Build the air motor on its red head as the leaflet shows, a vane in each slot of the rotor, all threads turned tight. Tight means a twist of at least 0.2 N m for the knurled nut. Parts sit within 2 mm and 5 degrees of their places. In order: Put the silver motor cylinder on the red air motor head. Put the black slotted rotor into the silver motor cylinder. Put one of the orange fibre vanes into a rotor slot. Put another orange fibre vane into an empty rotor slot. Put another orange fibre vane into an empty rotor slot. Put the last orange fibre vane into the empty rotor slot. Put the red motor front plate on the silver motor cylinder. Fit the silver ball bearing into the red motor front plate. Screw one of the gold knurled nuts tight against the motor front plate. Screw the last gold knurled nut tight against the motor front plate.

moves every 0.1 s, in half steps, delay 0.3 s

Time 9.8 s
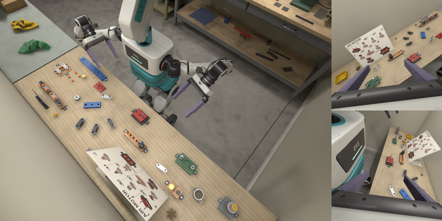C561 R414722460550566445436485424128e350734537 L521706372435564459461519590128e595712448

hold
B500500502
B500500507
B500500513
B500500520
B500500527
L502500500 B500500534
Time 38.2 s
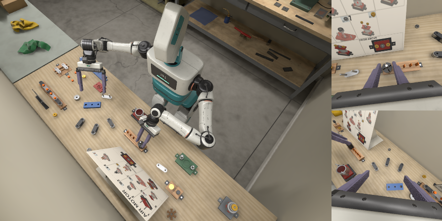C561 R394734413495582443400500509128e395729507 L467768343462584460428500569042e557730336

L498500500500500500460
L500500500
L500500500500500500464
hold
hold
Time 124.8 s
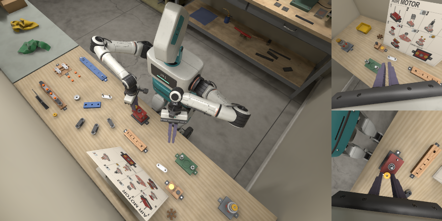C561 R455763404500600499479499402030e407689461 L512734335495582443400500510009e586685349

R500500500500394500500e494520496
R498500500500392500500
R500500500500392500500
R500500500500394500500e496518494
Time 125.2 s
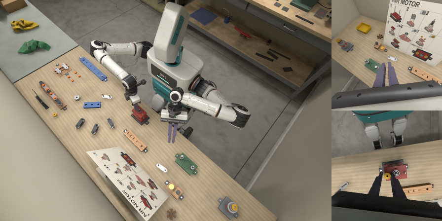C561 R456763404500600500557500418030e405695459 L512734335495582443400500510009e586685349

R500500500500402502500
R500500500500440502500
R502502500500480500500
hold
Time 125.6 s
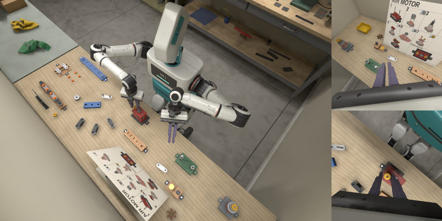C561 R456763404500600500599500486030e404700458 L512734335495582443400500510009e586685349

R500500500500500500500
hold
R500500500500500500490
hold
hold
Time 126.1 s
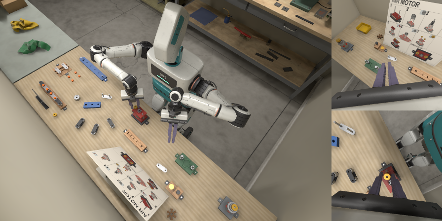C561 R456764404500600500599500513030e403701457 L512734335495582443400500510009e586685349

hold
R498500500500508500500
R498500500500546500500
R498500500500586500500e504480506
R498500500500604500500
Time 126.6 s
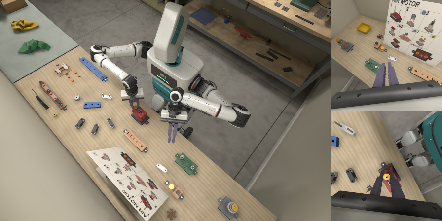C561 R456764404500600500599500513025e403701457 L512734335495582443400500510009e586685349

R496500500500608500500
R496500500500610500500e506476506
R496500500500610500500
R496500500500608502500
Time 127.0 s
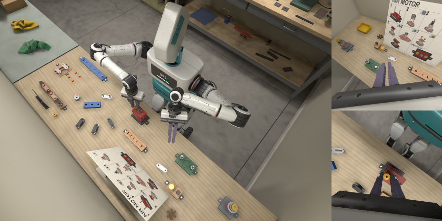C561 R456764404500600500592500461025e404698458 L512734335495582443400500510009e586685349

R494500500500608502500e510472506
R494500502500608500500
R494500502502610502500
R494500502502610502500e514468506
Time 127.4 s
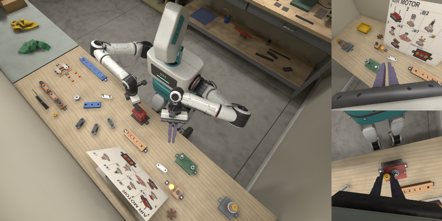C561 R456764403501600500534499406025e405693459 L512734335495582443400500510009e586685349

R496500502502608502500
R496500504502608502500
R496500504500608500500e516468508
R496500504500608500500
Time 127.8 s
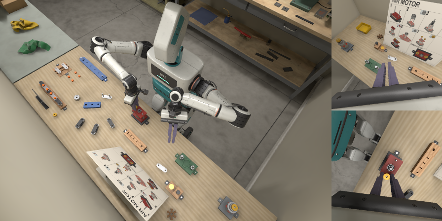C561 R456764403501600500454500411025e408687461 L512734335495582443400500510009e586685349

R496500504502610502500
R496500504504610502500
R496500504502608500500e526466507
R498500504500608500500
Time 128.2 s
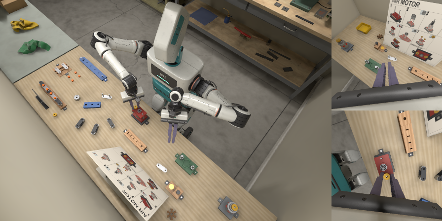C561 R456764403501600499404500473025e411681462 L512734335495582443400500510009e586685349

R498500504502608500500
R498500504502608500500
R498500504502610500500e536462505
R498500504502610502500
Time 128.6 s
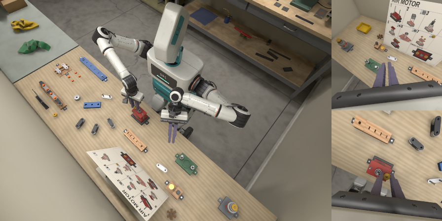C561 R456764403500600499415501553025e415674464 L512734335495582443400500510009e586685349

R498500504502608502500
R498500502502608500500
R498500502502600500510
R498500502502562502505
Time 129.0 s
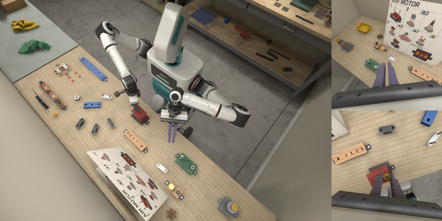C561 R456764403501600499481501598025e423667465 L512734335495582443400500510009e586685349

R498500502502522502500
hold
hold
hold
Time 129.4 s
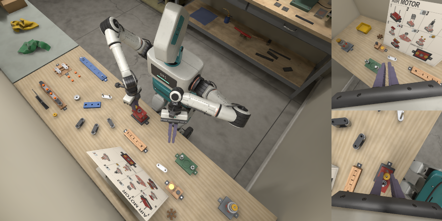C561 R456764403500600499547500588025e430661465 L512734335495582443400500510009e586685349

R500500500500492500500
R500500500500454500500
R500500500500414500500
R500500500500396500500
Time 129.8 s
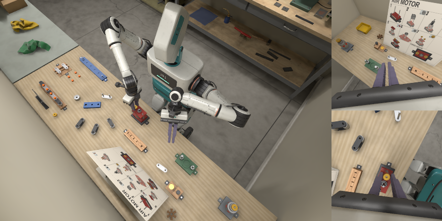C561 R456764404500600500548500588030e430661465 L512734335495582443400500510009e586685349

R500500500500394500500
R500500500500394500500e466530497
R500500500500392500500
R500500500500392500500
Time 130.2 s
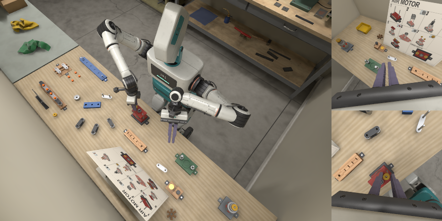C561 R456764404500600500495500600030e424666465 L512734335495582443400500510009e586685349

R500502502500394500500
R500500502500394500500e478530496
R500500502500394500500
R500500500500394500500
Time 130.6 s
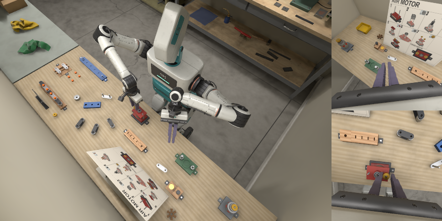C561 R456764404500600500423500564030e416673463 L512734335495582443400500510009e586685349

R500500500500394500500e482528494
R500500500500394500500
R500502500500394500500
R500502500500394500500e488526494
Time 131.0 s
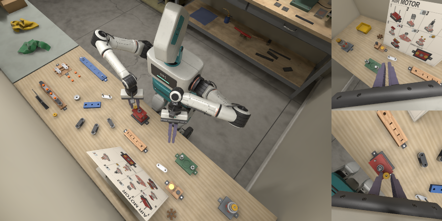C561 R456764404500600500401500488030e411681462 L512734335495582443400500510009e586685349

R500500500500392500500
R500498500500392500500
R500500498500394500500e492524494
R500502500500394500500
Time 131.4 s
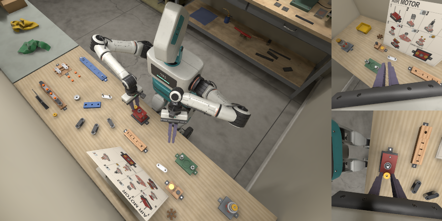C561 R455764404500600500441500419030e408687461 L512734335495582443400500510009e586685349

R500500500500394502500
R500500500500394500500e494520494
R502500500502392500500
R500500502500392502500
